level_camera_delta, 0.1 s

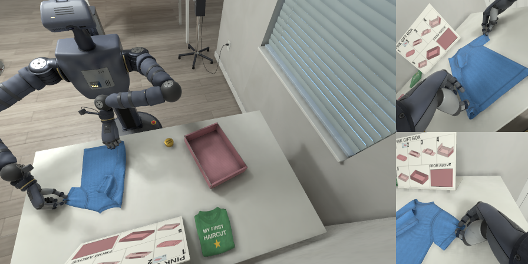R -566 885 173, 66 74 10, 19 -3 -98, 0, tips 18 36 123, 16 57 125, 7 44 73, -9 41 65, -21 39 59. L -390 832 435, 3 100 -1, -13 1 99, 10, tips 15 -29 124, 15 -64 125, 7 -43 74, -10 -40 66, -22 -39 59. Base. Camera 1677, 4 85 53, 100 -5 0

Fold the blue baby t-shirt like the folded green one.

R500504500500500500502t497498501i499500500r500500499l500500500 L509491461500512501501t500500500i500500500m500500500r500500500l500499499 B500500500
